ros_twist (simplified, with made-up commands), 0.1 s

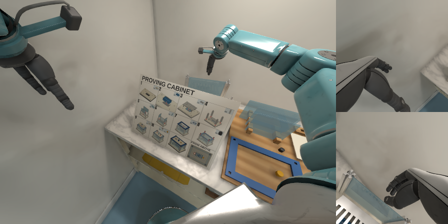R 642 -481 209, 4 -3 -100, 79 -61 5, 11, tips 15 34 124, 24 61 125, 7 60 125. L 458 140 343, 0 0 -100, -82 -57 0, 96, tips 15 12 123, 21 -106 124, 4 -106 125. Base. Head -22 46. Camera 157 -30 509, 65 -26 -72, -37 -93 0

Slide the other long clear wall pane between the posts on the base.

right_twist: {linear: {x: 0.000, y: 0.000, z: 0.000}, angular: {x: 0.00, y: 0.00, z: 0.00}}
right_gripper: {position: 0.011}
right_thumb: {thumb_x: -0.007, thumb_y: -0.035, thumb_z: 0.007}
right_index: {index_x: 0.000, index_y: 0.000, index_z: 0.000}
right_middle: {middle_x: 0.000, middle_y: 0.017, middle_z: 0.007}
left_twist: {linear: {x: 0.000, y: 0.000, z: 0.000}, angular: {x: 0.00, y: 0.00, z: 0.00}}
left_gripper: {position: 0.096}
left_thumb: {thumb_x: 0.000, thumb_y: 0.000, thumb_z: 0.000}
left_index: {index_x: 0.000, index_y: 0.000, index_z: 0.000}
left_middle: {middle_x: 0.000, middle_y: 0.000, middle_z: 0.000}
cmd_vel: {linear: {x: 0.000, y: 0.000}, angular: {z: 0.00}}
head: {pan: 0.00, tilt: 0.00}
